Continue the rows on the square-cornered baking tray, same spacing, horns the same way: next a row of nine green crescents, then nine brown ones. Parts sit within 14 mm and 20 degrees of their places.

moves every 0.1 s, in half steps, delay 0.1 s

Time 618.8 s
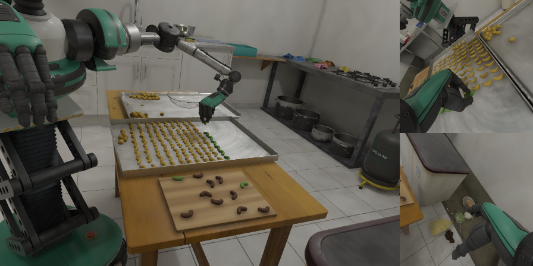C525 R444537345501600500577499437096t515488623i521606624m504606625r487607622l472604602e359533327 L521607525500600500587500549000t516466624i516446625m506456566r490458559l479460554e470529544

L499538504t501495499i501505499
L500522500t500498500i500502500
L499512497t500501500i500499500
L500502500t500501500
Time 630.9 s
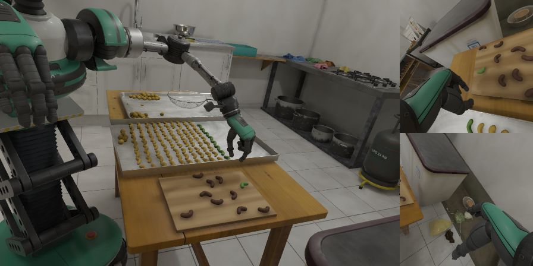C525 R444537345501600500577499437096t515488623i521606624m504606625r487607622l472604602e359533327 L547604446499600501421499562011t515472624i515435626m506457574r490459566l478461559e482538532

L525502418499510497500
L519506439
L512512460
L505512479
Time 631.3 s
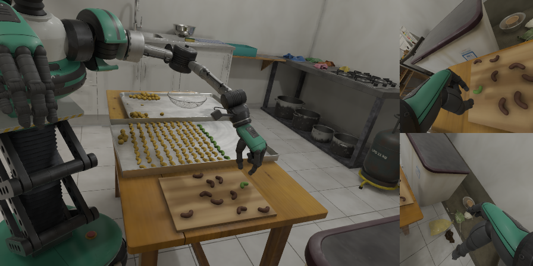C525 R444537345501600500577499437096t515488623i521606624m504606625r487607622l472604602e359534327 L552605430500600500426500567011t515472624i515435626m506457574r490459566l478461559e490544519

L501508492
hold
hold
L493518491
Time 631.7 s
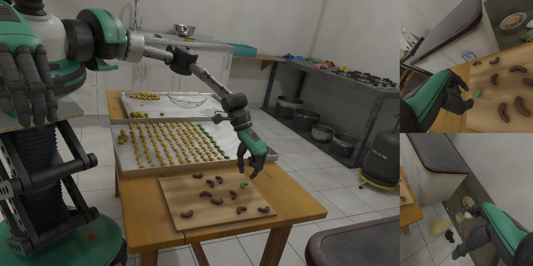C525 R444537345501600500577499437096t515488623i521606624m504606625r487607622l472604602e359533327 L553607428500600500426500567011t515472624i515435626m506457574r490459566l478461559e491545516

L488534481
L487540483
L496530494t500498500i500503500
L497520501t500496500i500506500
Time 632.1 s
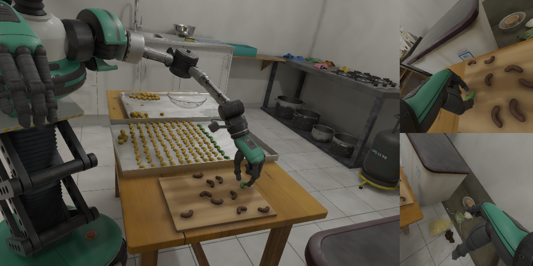C525 R444537345501600500577499437096t515488623i521606624m504606625r487607622l472604602e359534327 L551613425500600500425500567011t515472624i515435626m506457574r490459566l478461559e492547514

L499514502t500496500
L499512502t500496500i501506500
Lt500496500i501508499
Lt500496500
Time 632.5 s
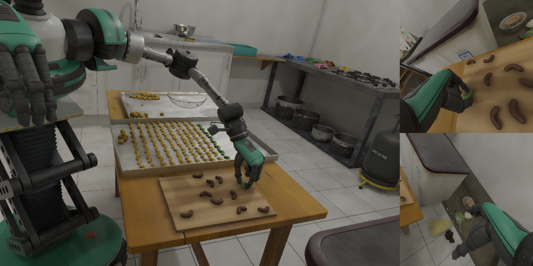C525 R444537345501600500577499437096t515488623i521606624m504606625r487607622l472604602e359533327 L551614425501600499425501567004t515467624i515439626m506457574r490459566l478461559e492548513

Lt500496500i501508499
Lt500501500i501508499
Lt500498499i501506498
Lt501494498i502509497m500500498r500500498l500500498
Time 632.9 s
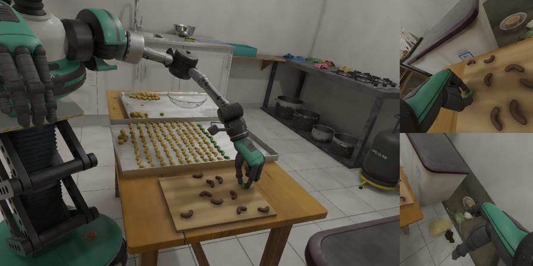C525 R444537345501600500577499437096t515488623i521606624m504606625r487607622l472604602e359534327 L551614425501600499425502567002t515466625i515441627m506457574r490459566l478461559e492548513

L496508505m501500497r500500497
L496496505i502510497l501500497
L497484503t500496499m500500497r500500497
L497474501m500500497r500500497l501499498
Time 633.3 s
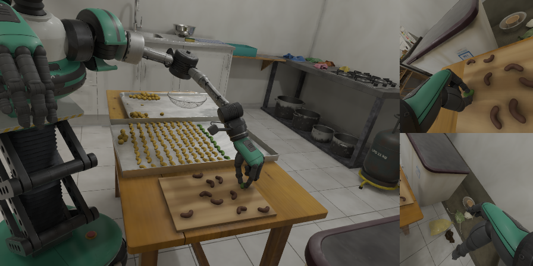C525 R444537345501600500577499437096t515488623i521606624m504606625r487607622l472604602e359534327 L551614425501600499425501567000t515463624i516442626m507457572r490459563l478461557e492548514

L498472499m500500497l500500498
L500484500i501506498m500500497r499499498l500499498
hold
L500498500
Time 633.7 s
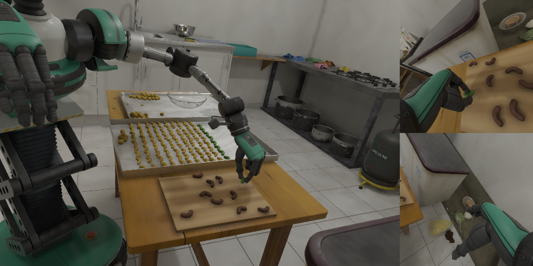C525 R444537345501600500577499437096t515488623i521606624m504606625r487607622l472604602e359533327 L551609426500600500425500567000t515465624i517444626m506456568r490459560l479460554e491547514

hold
hold
Lt502494498i500506498m500499499r500500499
L499498502
L496484511500504500500
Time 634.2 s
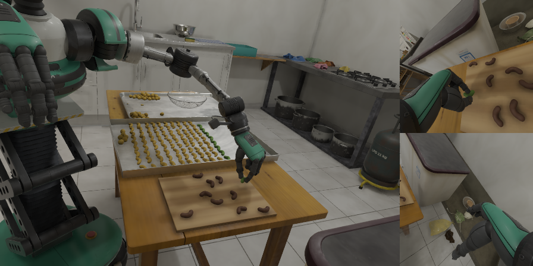C525 R444537345501600500577499437096t515488623i521606624m504606625r487607622l472604602e359533327 L551609426500600500426500567000t515464624i517444626m506456567r490459559l479459554e492547514

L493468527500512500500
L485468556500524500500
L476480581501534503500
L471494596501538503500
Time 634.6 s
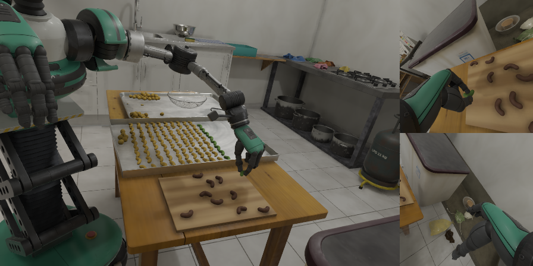C525 R444537345501600500577499437096t515488623i521606624m504606625r487607622l472604602e359533327 L550605429501600500429500571000t516464624i516444626m506455566r490459559l479459554e489544520

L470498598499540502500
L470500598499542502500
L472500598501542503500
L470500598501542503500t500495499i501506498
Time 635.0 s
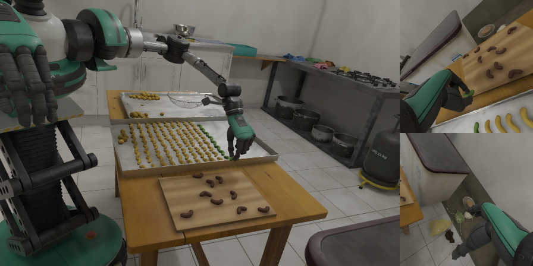C525 R444537345501600500577499437096t515488623i521606624m504606625r487607622l472604602e359534327 L543604450501600500453500588000t516464624i516444626m506455566r490459559l479459554e481537534

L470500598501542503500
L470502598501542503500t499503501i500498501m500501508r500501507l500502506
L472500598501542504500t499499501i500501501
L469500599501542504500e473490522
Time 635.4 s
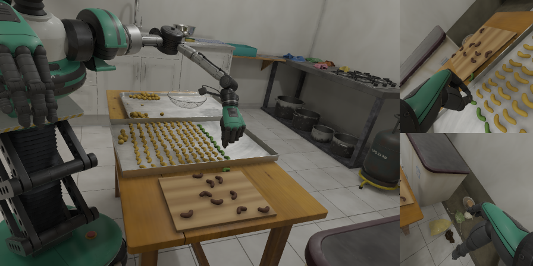C525 R444537345501600500577499437096t515488623i521606624m504606625r487607622l472604602e359534327 L537604469501600501480500598000t516461623i517448625m506456568r490459560l479460555e473530541

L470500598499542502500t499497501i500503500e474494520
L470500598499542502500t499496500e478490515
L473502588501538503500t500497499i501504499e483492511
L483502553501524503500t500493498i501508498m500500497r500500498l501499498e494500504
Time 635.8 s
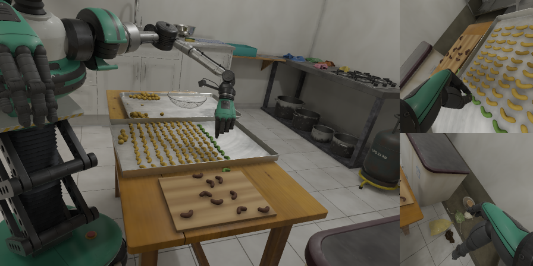C525 R444537345501600500577499437096t515488623i521606624m504606625r487607622l472604602e359533327 L531604488501600500509500600000t515460625i516448626m506456574r490460566l478461560e467527546

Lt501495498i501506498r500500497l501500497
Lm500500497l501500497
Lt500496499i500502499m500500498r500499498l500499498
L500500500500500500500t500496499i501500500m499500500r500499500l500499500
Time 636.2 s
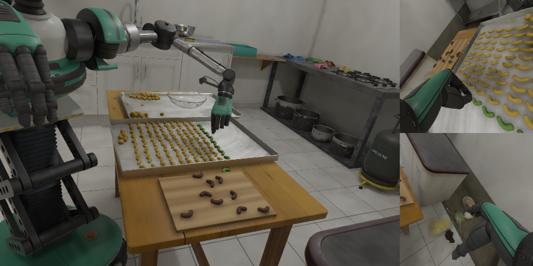C525 R444537345501600500577499437096t515488623i521606624m504606625r487607622l472604602e359533327 L529604495501600500520500598000t515461625i517450625m506456571r490460564l479461558e466527547

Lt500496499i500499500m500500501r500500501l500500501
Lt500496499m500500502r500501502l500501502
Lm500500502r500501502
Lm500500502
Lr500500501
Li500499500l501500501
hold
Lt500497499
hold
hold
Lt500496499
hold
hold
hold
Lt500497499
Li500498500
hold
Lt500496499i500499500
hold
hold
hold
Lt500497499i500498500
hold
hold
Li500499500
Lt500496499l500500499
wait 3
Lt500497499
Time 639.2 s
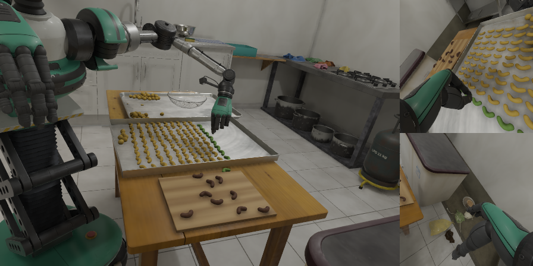C525 R444537345501600500577499437096t515488623i521606624m504606625r487607622l472604602e359533327 L529604495500600500520500598000t515462625i518450625m506456573r490460565l479461558e466527547

Li500498500
hold
hold
Lt500496499i500499500
Lm500500499
Lr500500499
hold
Lt500497499i500498500
hold
hold
hold
Lt500496499i500499500
hold
hold
hold
Lt500497499i500498500
hold
hold
Li500499500
Lt500496499
hold
hold
hold
Lt500497499i500498500
hold
hold
hold
hold
Lt500496499l500499499
Li500499500m500500499
hold
hold
Li500498500
hold
Lt500497499
hold
hold
hold
hold
hold
hold
Lr500499499
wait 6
L500498494500492500500t500498499i500497501
L502498488500482500500t500507500i499488502m500500501r500501501l500500501
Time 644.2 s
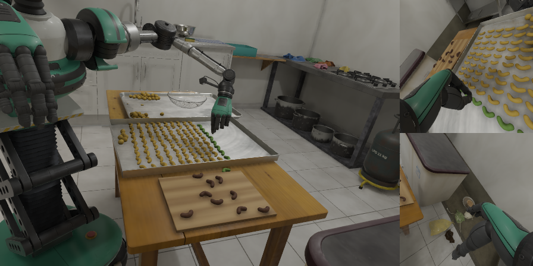C525 R444537345501600500577499437096t515488623i521606624m504606625r487607622l472604602e359533327 L529604495500600500520500598000t515462625i518450625m506456572r490459563l478460557e466527547

L503498480500470500500t500519500i498475502m500500502r500500502
L504500476501464498500t500524500i497473501m500500503l500500502
L505500474499460497500i498477499m500500502r500500502
L506500472498458499500t500508500i499491498
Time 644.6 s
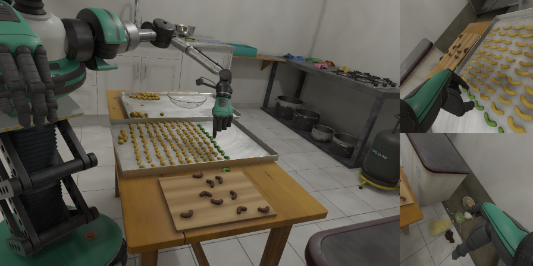C525 R444537345501600500577499437096t515488623i521606624m504606625r487607622l472604602e359533327 L530604491500600500498500600024t515481625i516426628m506456574r490459565l478460559e464526548

L506498472498458499500t500502500l501501500
L504498472501460498500i500502499
L506498472501460498500
L506498472500458500500
